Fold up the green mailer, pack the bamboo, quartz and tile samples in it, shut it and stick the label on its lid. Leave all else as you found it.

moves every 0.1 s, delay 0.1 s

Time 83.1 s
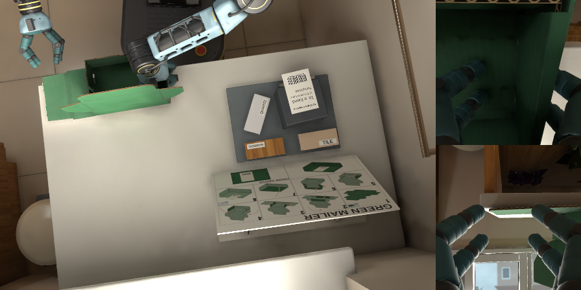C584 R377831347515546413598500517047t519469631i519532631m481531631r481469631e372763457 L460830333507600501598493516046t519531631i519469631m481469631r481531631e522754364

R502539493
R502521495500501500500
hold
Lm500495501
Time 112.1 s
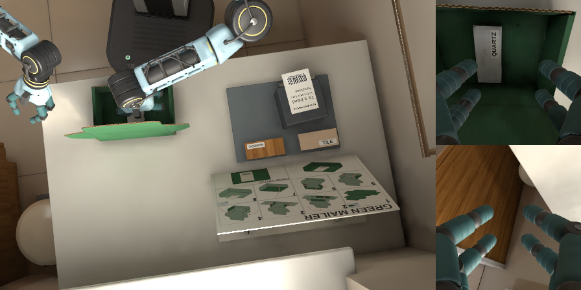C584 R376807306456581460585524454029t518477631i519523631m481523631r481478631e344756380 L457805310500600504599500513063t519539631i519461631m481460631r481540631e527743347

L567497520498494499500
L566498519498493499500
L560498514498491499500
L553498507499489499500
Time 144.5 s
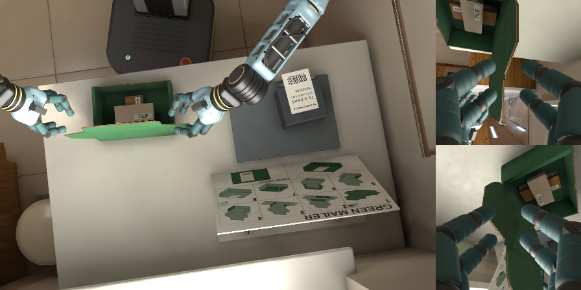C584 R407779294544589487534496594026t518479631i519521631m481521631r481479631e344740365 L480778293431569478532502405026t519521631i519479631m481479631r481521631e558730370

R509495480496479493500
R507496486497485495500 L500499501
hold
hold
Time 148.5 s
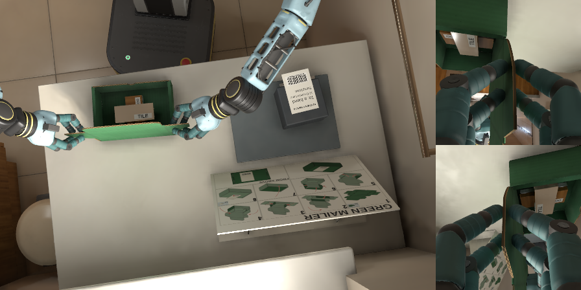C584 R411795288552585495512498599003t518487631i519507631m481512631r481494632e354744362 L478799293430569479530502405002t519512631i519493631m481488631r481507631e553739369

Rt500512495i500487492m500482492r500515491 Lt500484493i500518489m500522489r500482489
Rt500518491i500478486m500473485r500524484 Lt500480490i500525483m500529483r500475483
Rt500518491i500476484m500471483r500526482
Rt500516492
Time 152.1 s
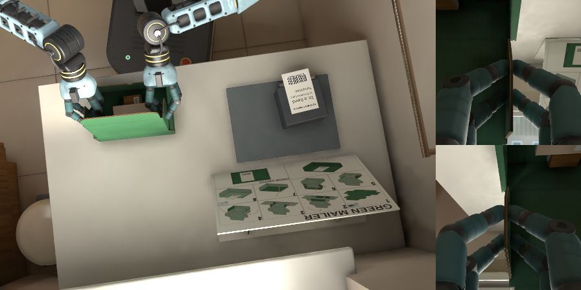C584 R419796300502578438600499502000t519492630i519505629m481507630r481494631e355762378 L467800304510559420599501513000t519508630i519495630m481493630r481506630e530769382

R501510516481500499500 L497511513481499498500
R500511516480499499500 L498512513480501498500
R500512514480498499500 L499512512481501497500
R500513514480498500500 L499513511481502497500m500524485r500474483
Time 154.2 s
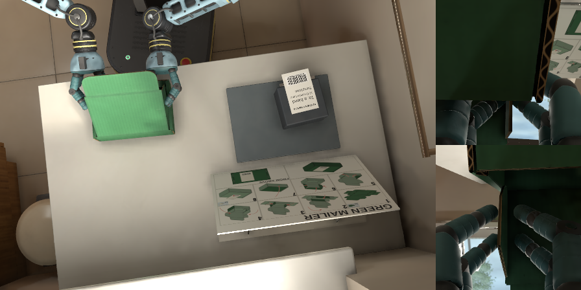C584 R419805310507533406600499507041t519467631i519525631m481525631r481471631e350768397 L467808312509507401600502509000t519508630i519495630m481493630r481506630e527772389

Rt500501500r500497500
Ri500503500
hold
hold
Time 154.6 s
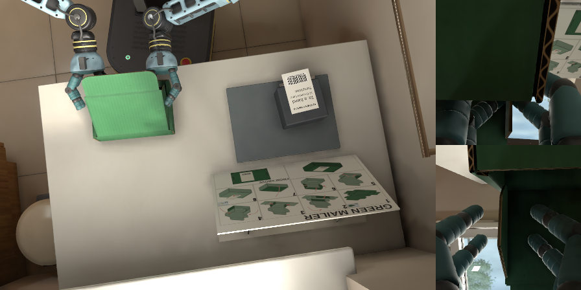C584 R419805310507533406600499507047t519468631i519531631m481531631r481468631e350768397 L467808312509507401600502509000t519508630i519495630m481493630r481506630e527772389

R499497508
R497493520500499501500
R494489529
R491487532501499500500 L500501501
R487486526504501496500
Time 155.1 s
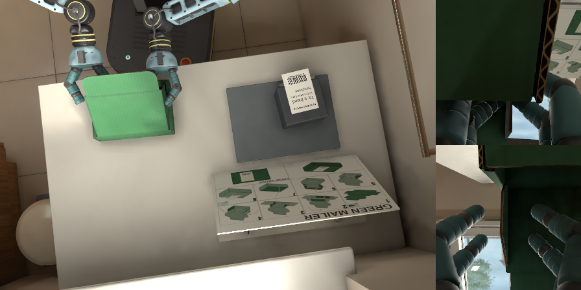C584 R417803317507533406600499508047t519468631i519531631m481531631r481468631e345766401 L466808312509507401600502509000t519508630i519495630m481493630r481506630e527772389

R480487514509504491500e478486507
R475487504513507488500e478483502
R472487499516509486500
R473486497516509485500
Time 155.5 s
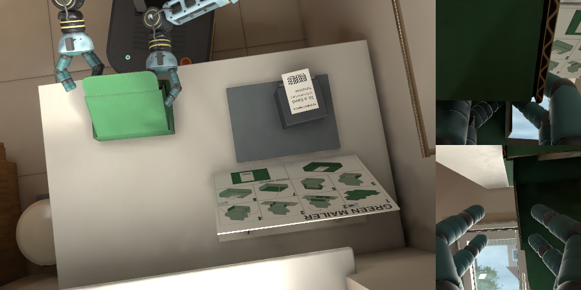C584 R411799321507543410599489502047t519468631i519531631m481531631r481468631e338761403 L466808312509507401600502509000t519508630i519495630m481493630r481506630e527772389

R474486497516509485500
R478484496515509485500
R483482494514511486500
R490480490513513486500
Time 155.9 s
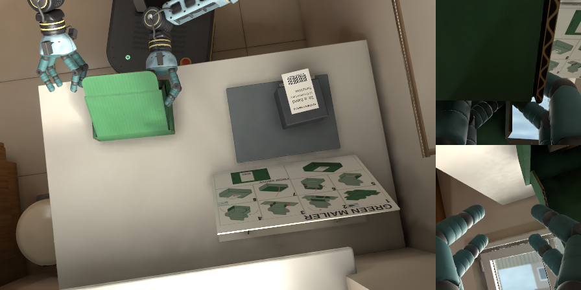C584 R402794320507558419595472488047t519468631i519531631m481531631r481468631e332755402 L466808312509507401600502509000t519508630i519495630m481493630r481506630e527772389

R497479488513514486500
R502477486512515486500
R503476485512515486500
R504476485512515486500
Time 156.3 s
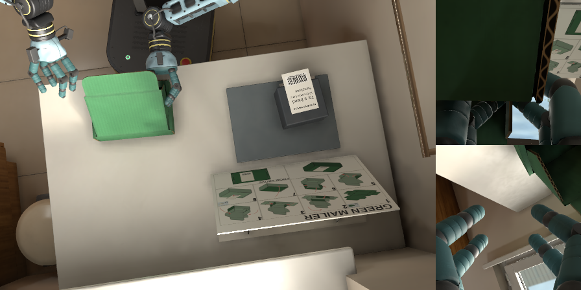C584 R401787316504569427585460467047t519468631i519531631m481531631r481468631e335756396 L466808312509507401600502509000t519508630i519495630m481493630r481506630e527772389

R504476485512515486500
R506477486511515486500
R508479486511515487500
R513481488510516487500
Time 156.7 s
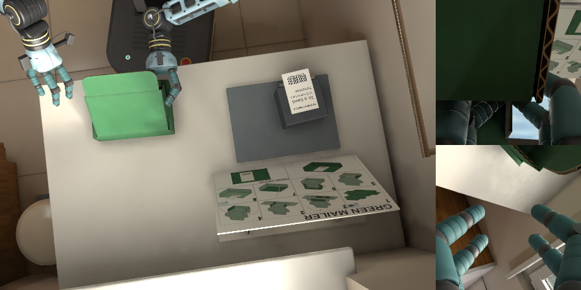C584 R402780311505578437570453447047t519468631i519531631m481531631r481468631e342759388 L466808312509507401600502509000t519508630i519495630m481493630r481506630e527772389

R519484491508517487500
R525486493507519488500e533507475
R529489495506519488500
R532490496506519488500
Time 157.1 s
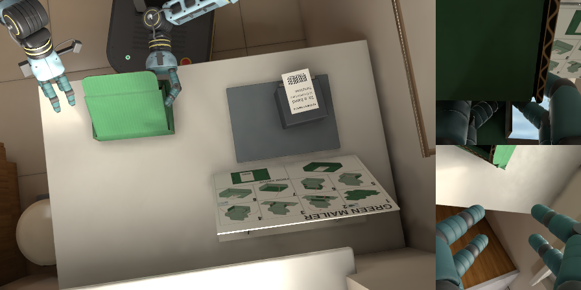C584 R410774307504583445546450427047t519468631i519531631m481531631r481468631e353761379 L466808312509507401600502509000t519508630i519495630m481493630r481506630e527772389

R535491498506519488500
R540493501506518489500
R546495504504516490500
R554497508503514492500
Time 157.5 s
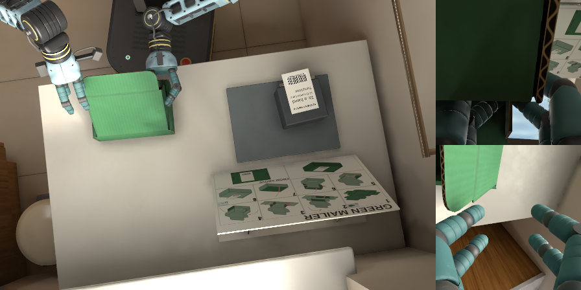C584 R422772307504586450525451417047t519468631i519531631m481531631r481468631e368763373 L466809312509507401600502509000t519508630i519495630m481493630r481506630e527772389

R560499511502512493500
R552503514502510495500
R532508516
R512513517502502498500
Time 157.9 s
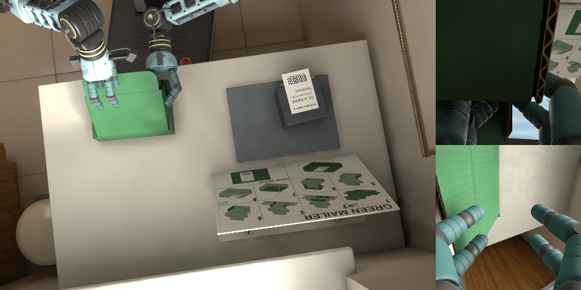C584 R441773311503588452508452413047t519468631i519531631m481531631r481468631e383763371 L467809312509507401600502509000t519508630i519495630m481493630r481506630e527772389

R501517516504500499500
R498519514506500500500
R498521511507500501500
R498523507507499501500t500500501r500500501
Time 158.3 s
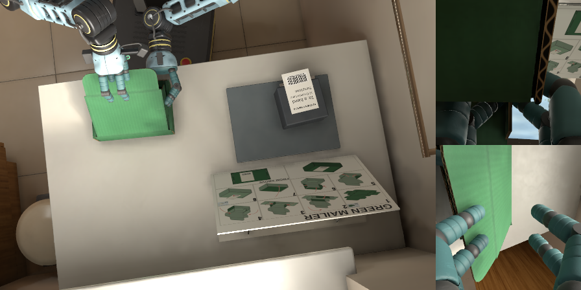C584 R442778315504590456507456410045t519470630i519531631m481531631r481470630e383766374 L466809312509507401600501509000t519508630i519495630m481493630r481506630e526772389

R499524504506499501500r500498501
R499525500504500500500t500497501r500497501
R499524495502500500500t500496501r500496501 Li500525484r500475484
R499520493t500496501r500495501
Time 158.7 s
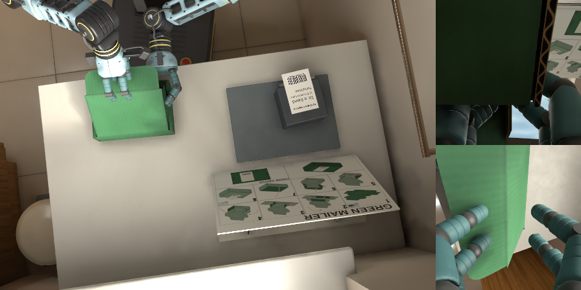C584 R442786316504593463508463408044t519471631i519531631m481531631r481471631e383767376 L467809312509506401600501509000t519507630i519494630m481493630r481506630e526772389

Rt500496501
R499506498
hold
R499502500
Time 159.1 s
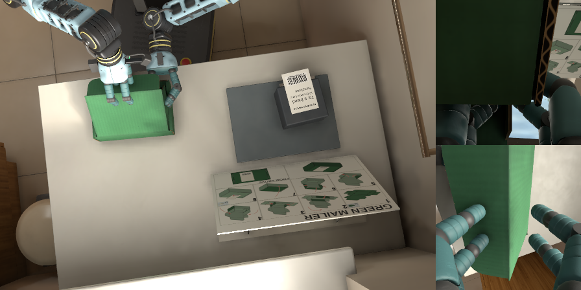C584 R442789315504593463508463407047t519468632i519531631m481531631r481468631e383767376 L467809312509507401600501509000t519507630i519494630m481493630r481506630e526772389

hold
Lt500492497i500513493m500513494r500487493
Rt500499500 Lt500499500i500499500m500500499r500499500
Lt500502500i500498500m500498500r500502500
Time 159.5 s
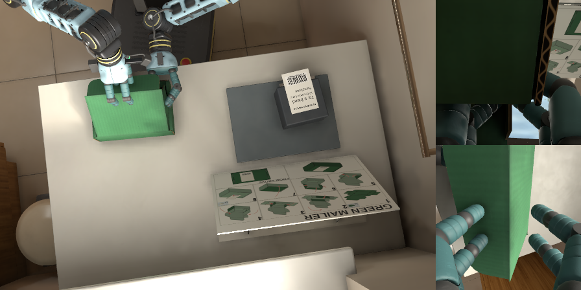C584 R442789315504593463508463407048t519467632i519531631m481531631r481468631e383767376 L467809312509507401600501509000t519508631i519493630m481492630r481507630e526772389

Lt500504500i500496500m500496500r500504500
Rt500500499 Lt500511500i500488500m500490500r500512500
Rr500500501 Lt500512500i500487500m500488500r500513500
Rt500501500i500498500m500499500r500501500 Lt500508500i500490500m500492500
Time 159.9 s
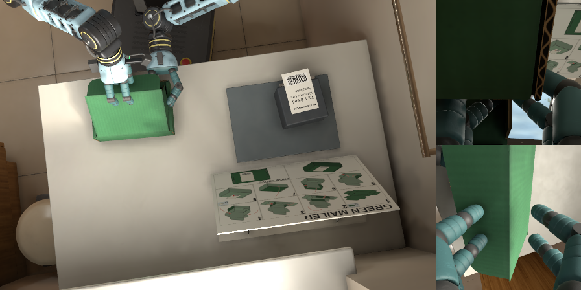C584 R442789315503593463508463407048t519467631i519531631m481531631r481467632e383767376 L467809312509507401600501509022t519520631i519482631m481481630r481518630e527772389

Rt500505500i500492499m500492499r500508499
Rt500509498i500486497m500486497r500515496 Lm500499501r500502501
Rt500501500i500502500m500502500r500501499
Rt500496501i500507501r500497501
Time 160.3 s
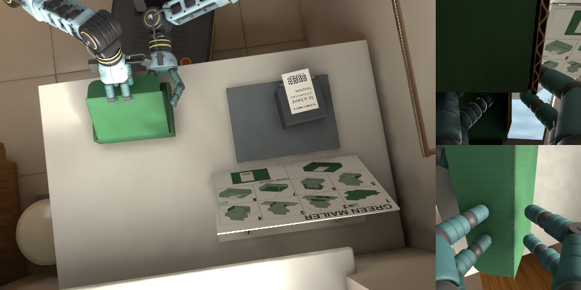C584 R442789315503593463508463407033t519474630i519523630m481523629r481475630e382767376 L467809312509507401600501509027t519521631i519479631m481479631r481521631e527772389

Rt500494502r500493502
Rt500495501m500504501r500497501
hold
Rr500499500 L499499508
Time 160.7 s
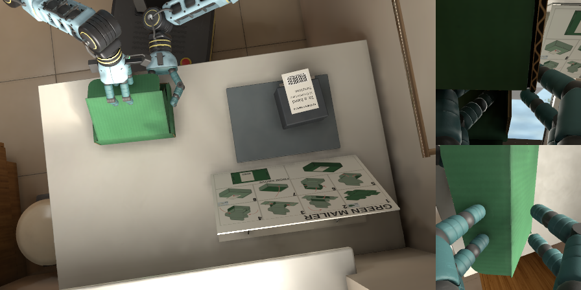C584 R442789314504593463508463408046t519468631i519531631m481531631r481469631e382767376 L467809312509507401600501509027t519521631i519479631m481479631r481521631e527772389

L498498520
L497498532500501499500
L496497538
L503497537
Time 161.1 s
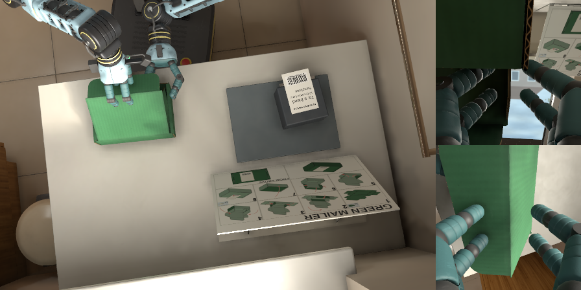C584 R442789314504593463508463408047t519468631i519531631m481532631r481468631e382767376 L466808320508508401600500508027t519521631i519479631m481479631r481521631e528772393

L517497531
Rt500499500 L529498522503501500500
Rt499500500 L535497511509502501500
Rt500501500 L534496503515503502500
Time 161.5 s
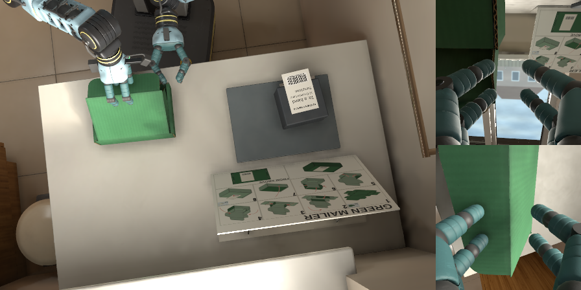C584 R442789315504593463508463408047t518467631i519531631m481532631r481468631e382767376 L474808329507512401600500507027t519521631i519479631m481479631r481521631e537767397

Rr500501500 L531495499519504503500
L527494496521504503500
L524494494522505503500
L519494489522505504500
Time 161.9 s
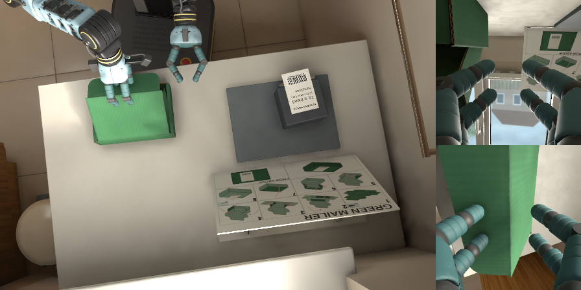C584 R442789315504593463508463408047t518468631i519531631m481532631r481468631e382767376 L484807328501535407600502502027t519521631i519479631m481479631r481521631e551756395

L515494484522505505500
Rt500502500 L510494479522504505500
L506494475522504506500
Rr500501499 L504494473522504506500
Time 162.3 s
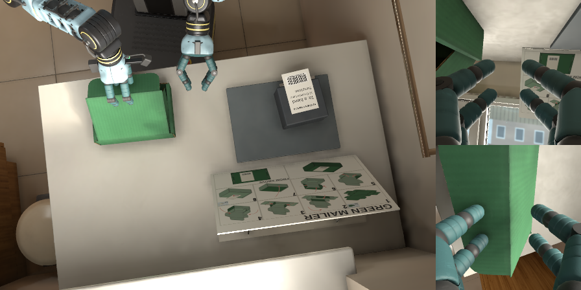C584 R442789315503593463508463408047t518468631i519531631m481532631r481468631e382767376 L488806321494558419600508498027t519521631i519479631m481479631r481521631e558745390

L504495472522504507500
L504495472522505506500
Rt500503499r500500501 L504495472522505507500
L502495471522504507500
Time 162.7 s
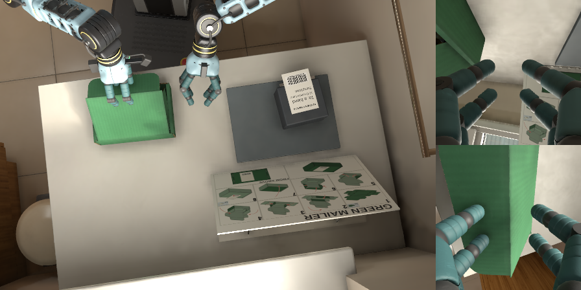C584 R442789314504593463508463408047t518468631i519531631m481532631r481469631e382767376 L490805312485576437599516496027t519521631i519479631m481479631r481521631e560738383

L499496469522504507500
Rt500500501 L492499466522504507500
Rt500499501 L483503462521503508500
Rr500499500 L474507458520502508500
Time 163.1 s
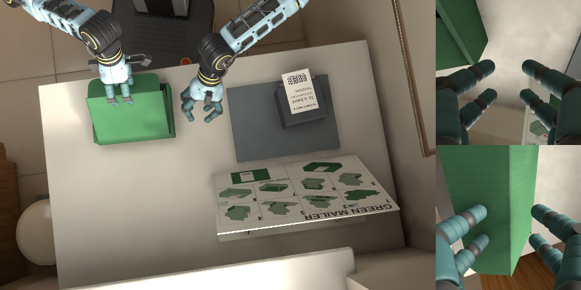C584 R442789314503593463508463408045t518470631i519531631m481532631r481469631e382767376 L487805298475589462596527498027t519521631i519479631m481479631r481521631e555739373

Rt500499500 L466510454519502508500e453522451
Rt500498500 L459512454518502508500
L454514458518502508500
L449515469515501507500
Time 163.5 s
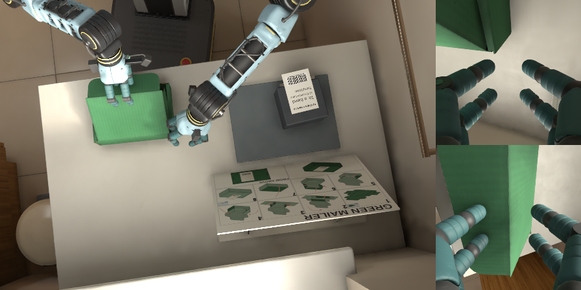C584 R442789314504593463508463408046t518469631i519531631m481532631r481468631e382767376 L475809284466592481594535502027t519521631i519479631m481479631r481521631e537747357

Rr500501500 L444516481511500505500
L440516492508500503500
L437517499506500502500
L443516504505500502500
